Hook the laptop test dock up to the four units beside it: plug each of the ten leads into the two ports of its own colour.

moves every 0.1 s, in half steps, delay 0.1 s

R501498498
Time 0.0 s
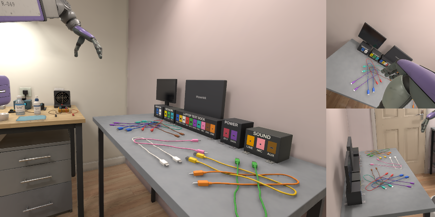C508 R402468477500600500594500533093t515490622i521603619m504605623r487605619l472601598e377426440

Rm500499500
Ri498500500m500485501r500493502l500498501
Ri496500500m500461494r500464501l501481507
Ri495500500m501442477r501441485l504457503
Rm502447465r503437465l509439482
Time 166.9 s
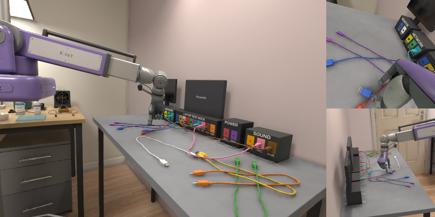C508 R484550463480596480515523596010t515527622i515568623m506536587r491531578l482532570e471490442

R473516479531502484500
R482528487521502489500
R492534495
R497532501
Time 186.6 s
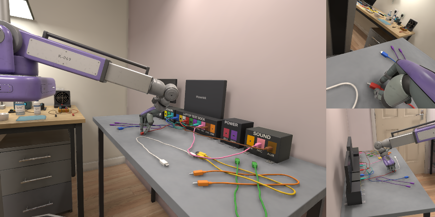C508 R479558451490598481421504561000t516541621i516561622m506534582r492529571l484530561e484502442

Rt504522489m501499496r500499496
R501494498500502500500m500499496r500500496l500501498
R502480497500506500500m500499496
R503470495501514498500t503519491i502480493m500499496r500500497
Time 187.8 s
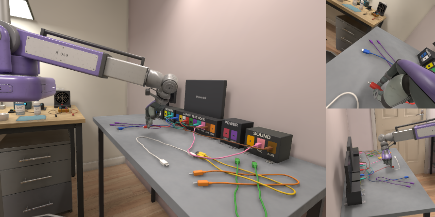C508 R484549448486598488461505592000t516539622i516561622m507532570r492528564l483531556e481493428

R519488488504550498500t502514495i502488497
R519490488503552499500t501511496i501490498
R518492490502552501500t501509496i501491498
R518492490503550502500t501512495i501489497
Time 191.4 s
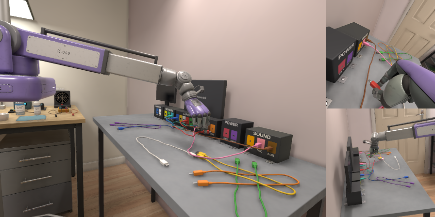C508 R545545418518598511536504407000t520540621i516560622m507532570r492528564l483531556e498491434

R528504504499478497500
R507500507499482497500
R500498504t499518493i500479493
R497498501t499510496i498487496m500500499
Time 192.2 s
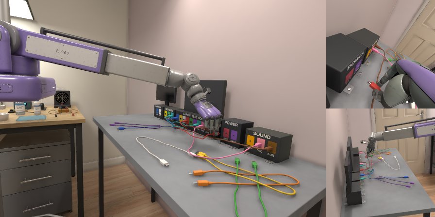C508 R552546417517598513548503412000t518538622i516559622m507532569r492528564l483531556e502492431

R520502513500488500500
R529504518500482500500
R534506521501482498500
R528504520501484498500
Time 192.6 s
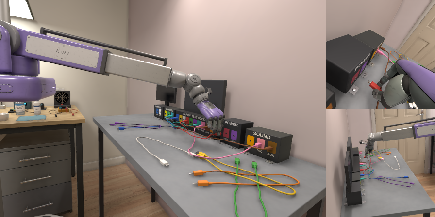C508 R556547420516598514554503416000t518538622i516560622m507532569r492528564l483531556e505493432

R519502514501488498500
R514500508
R508500505
R505498503t499510496
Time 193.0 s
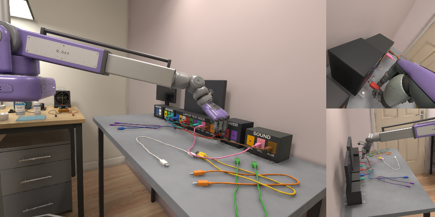C508 R561548423516597516561503421000t518538622i516560622m507532569r492528564l483531556e509494433

R503496502
R503498502
R503498502
R503498502
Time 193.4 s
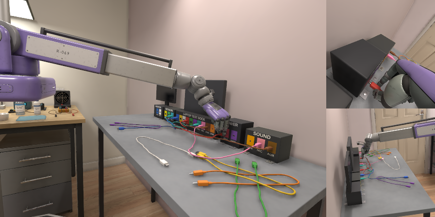C508 R562548424516597516561504421000t517538622i516560622m507532569r492528564l483531556e510494433

Rt501513495i502489497
Rt501515494i502487496
Rt502518493i503484495
Rt502520491i503481494
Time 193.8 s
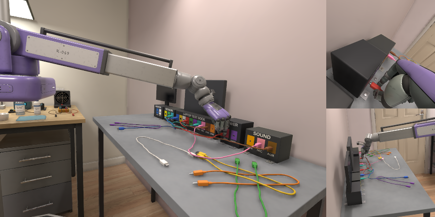C508 R563548424516597516561504421000t516539622i516560622m507532569r492528564l483531556e510494433

Rt504527486i505472489m500500501
Rt504528485i506471488
R501498503t504531484i506468486
R504500505
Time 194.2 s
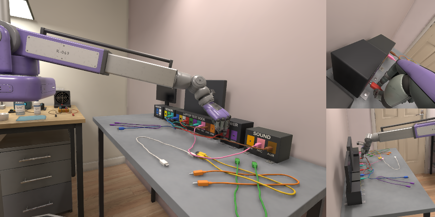C508 R563548424516597516561504421000t516540622i516560622m507532570r492528564l483531556e510494433

R506500509500502500500
R508500510
R508500510500502500500
R510500511
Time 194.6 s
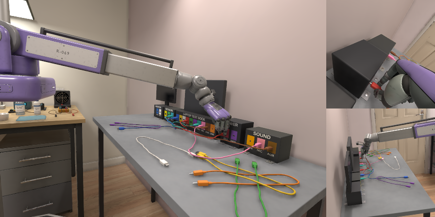C508 R563548425516597516560504420000t515541622i516561622m507533570r492528564l483531556e512494434

R511500512500502500500
R513500513
R511500512501502498500t508530484m500500499
hold
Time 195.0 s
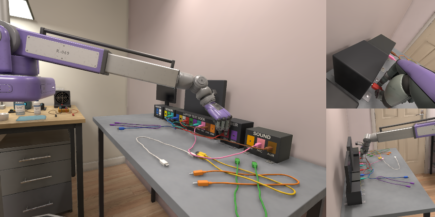C508 R564548425515598515558504419000t511541622i516561622m507533570r492528564l483531556e513494436

Rt512530484
hold
hold
R503500511
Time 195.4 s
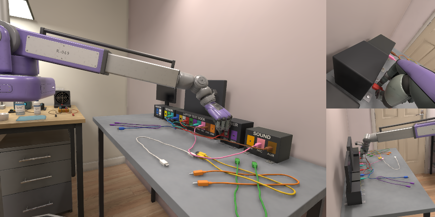C508 R565548425516597516557504418000t511541622i516561622m507533570r492528564l483531556e513494436

R500500512
hold
R501502510
R504502512
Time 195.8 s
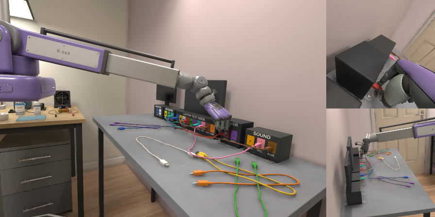C508 R564548426516597516558503418000t514541622i516561622m507533570r492528564l483531556e513494436

R508502514
hold
R507502511
Rt511529484
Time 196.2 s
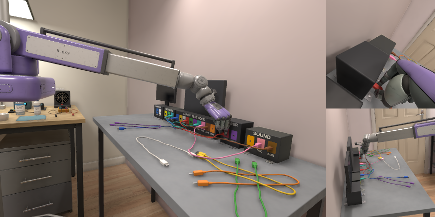C508 R565547426516597515557503418000t513541622i516561622m507533570r492528564l483531556e513494437

hold
hold
R501502506t505527486i505473490
R497502501t505524488i504477492
R493502496t504521490i503479493
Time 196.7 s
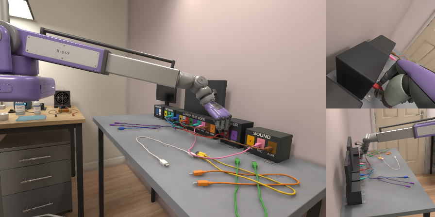C508 R565547426516597515557503418000t514541622i516561622m507533570r492528564l483531556e513494437

R490502494t504519491i503481494
R492502495t503517493i503482495
Rt502516493i503483495
Ri502484495
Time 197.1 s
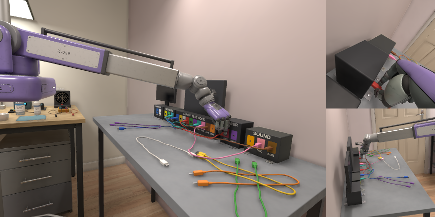C508 R564548426517597516558503419000t515541622i516562622m507533570r492528564l483531556e512494436

Rt501515494i502484496
Ri502485496
Rt500508497i501492498r500500499
R498500496t500501500i501500500r500500501
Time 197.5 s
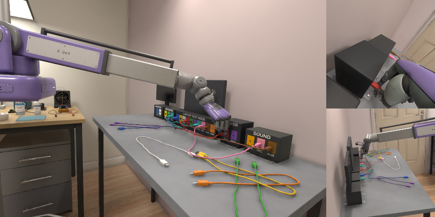C508 R564548426517597516558504419000t515541622i516562622m507533570r492528564l483531556e512494436

Rt499500500i500501500r499500500
R499500497t500499499i500501500r500500499
R500498500t499500499r500500499
Rt500500499i500502500
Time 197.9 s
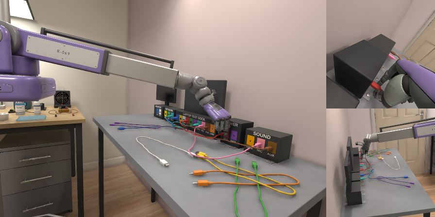C508 R564548426516597516558504419000t516538622i516564622m507533570r492528565l483531556e512494435

R497486498t500498499i500503500
R491468492t500498500
R476456482i500501500
R458454469t500497500m500500503r500500503l500500502
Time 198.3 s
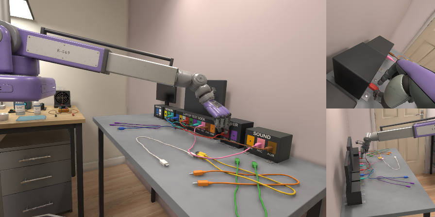C508 R563544425516597516558504419000t515537622i516566622m507533570r492528565l483531556e511492435

R455458467t500494500i499503501m500504517r499503513l499501515
R469460478t500494500i499502500l499501514
R486470489i499500500
R493484496t500500499i500499500
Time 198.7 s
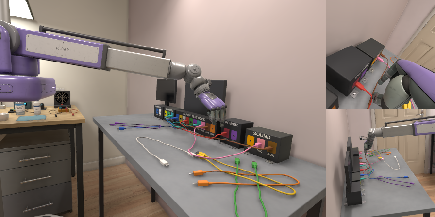C508 R556536420516597516558504419006t515531622i515568623m507536585r491531577l482532568e504485431

Rt501506498i501495499m500500499r500500498l501500500
Rt500499500i500501500m499500500r500500499l500500501
Rt500498501i500498500
Rt500501500i500499500l500500501
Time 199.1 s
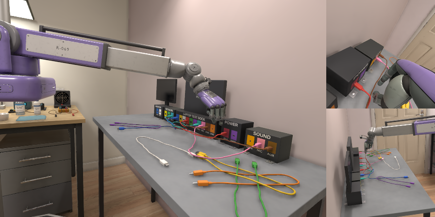C508 R555535420516597516558504419003t515533621i516566622m506536586r491532578l482532569e503483430

Rt501508498i501492499m500498497r500499496l501500498
Rt500499500i500501500m500500501r500499500l500501501 B499501500
Rt499498501 B493507500
Rt499494502i499503501r500500501 B483517500
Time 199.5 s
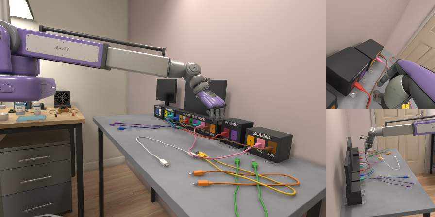C508 R555535420516597516558504419000t516535621i516563622m506535585r491531577l482532569e503483430

R494494501500500500500 B474525500
Rt500498500 B472526500
B478521500
B489510500
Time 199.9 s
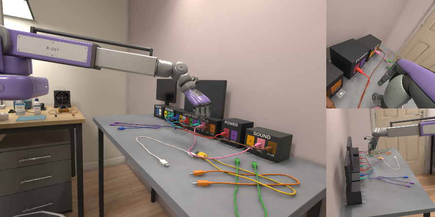C508 R541535426516597516558504419005t515531622i515565623m506536587r491531578l482532570e491483436

hold
hold
hold
hold
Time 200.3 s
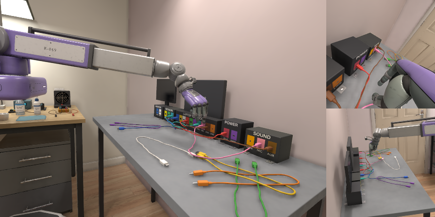C508 R540535426516597516558504419005t515530622i515565623m506536587r491531578l482533570e488483437

hold
hold
hold
R490498505500492500500
R479500515500484500500
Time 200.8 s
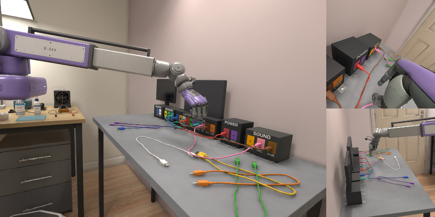C508 R540535427516597516558504419005t515530622i515565623m506536587r491531578l482533570e488483437

R465500525500472500500
R457500532499466502500
R451502533499462502500
R450502535500460500500
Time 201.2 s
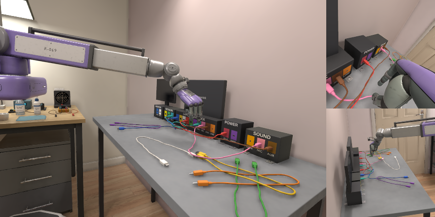C508 R534536431512598518571504430005t515530622i515565623m506536587r491531578l482533570e480483437

R452502536500460500500
R452502536499460502500
R453502534499460502500
R452502536500460500500
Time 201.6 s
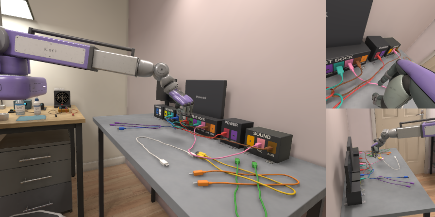C508 R524536439507598519587504452005t515530622i515565623m506536587r491531578l482533570e470484437

R452502536498460499500
R452502536500460500500
R454502535500460500500
R453502534499460502500
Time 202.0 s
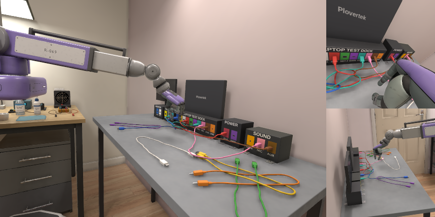C508 R514537446501598519597503478005t515530622i515565623m506536587r491531578l482533570e461484437

R452502536499460502500
R452502536500460500500
R453502537500460500500
R452502536498460499500
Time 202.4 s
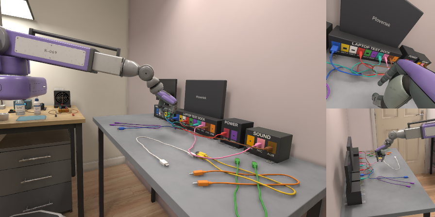C508 R505538454496598518600503506005t515530622i515565623m506536587r491531578l482533570e455484437

R452502536498460499500
R451502538500460500500
R452502539499460502500
R453502537499460502500
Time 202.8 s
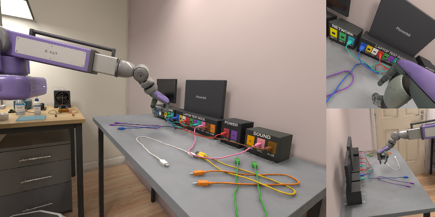C508 R495539461492599515594503533005t515530622i515565623m506536587r491531578l482533570e449485439

R452504536500460500500
R452504536500460500500
R452502536498460499500
R451502538498460499500
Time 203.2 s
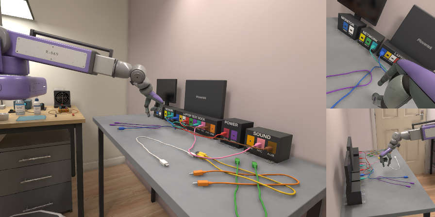C508 R485540469489599511582503558005t515530622i515565623m506536587r491531578l482533570e446485441

R452504536500460500500
R452506536500462500500
R452506536500460500500
R452506536500460500500
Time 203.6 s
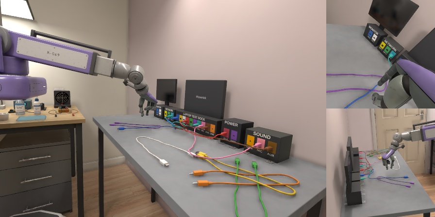C508 R476541477487599506563503578005t515530622i515565623m506536587r491531578l482533570e443486445

R452508536500460500500
R451510538501462498500
R452512536501462498500
R451512538500460500500
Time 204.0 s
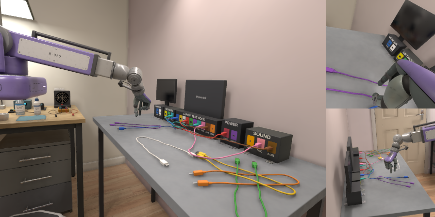C508 R466543484487599502539503592005t515530622i515565623m506536587r491531578l482533570e441487450

R453510537500460500500
R453510537500460500500
R452512536501460498500
R452512536501462498500
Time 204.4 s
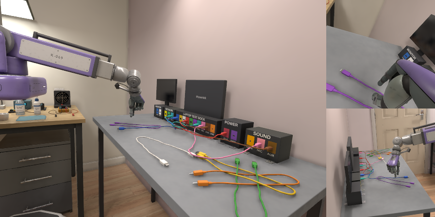C508 R456545492488599498512503599005t515530622i515565623m506536587r491531578l482533570e439489458

R454510532501464498500
R461508528502468501500
R467506522502476501500
R479504515500482500500
